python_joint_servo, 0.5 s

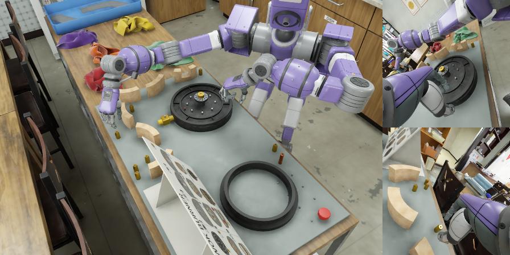R joints 105 56 -35 55 72 -78 -23, 638 -496 94, -1 0 -100, 98 18 -1, 20, tips 15 21 124, 15 69 125, 6 44 74, -10 40 66. L joints 136 22 -84 118 96 -58 8, 374 -109 124, 1 1 -100, 0 100 1, 37, tips 15 -21 124, 24 -73 125, 7 -73 125, -10 -40 66. Torso joints 257. Base. Camera 1280 175 967, -61 -32 -73, -43 90 -4
right.servo_j([1.838, 0.981, -0.609, 0.958, 1.248, -1.359, -0.398])
right.gripper.move(0.020)
right.move_thumb(0.015, 0.021, 0.124)
right.move_index(0.015, 0.069, 0.125)
right.move_middle(0.006, 0.044, 0.074)
right.move_ring(-0.010, 0.040, 0.066)
left.servo_j([2.369, 0.380, -1.474, 2.055, 1.678, -1.010, 0.137])
left.gripper.move(0.037)
left.move_thumb(0.015, -0.021, 0.124)
left.move_index(0.024, -0.073, 0.125)
left.move_middle(0.007, -0.073, 0.125)
left.move_ring(-0.010, -0.040, 0.066)
torso.move(0.257)
base.move(0.000, 0.000, 0.000)

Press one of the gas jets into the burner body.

right.servo_j([1.828, 0.948, -0.617, 0.904, 1.211, -1.296, -0.379])
right.gripper.move(0.017)
right.move_thumb(0.015, 0.023, 0.125)
right.move_index(0.016, 0.069, 0.125)
right.move_middle(0.006, 0.044, 0.073)
right.move_ring(-0.009, 0.040, 0.066)
left.servo_j([2.320, 0.467, -1.495, 2.119, 1.650, -1.000, 0.103])
left.move_ring(-0.010, -0.041, 0.066)
torso.move(0.258)
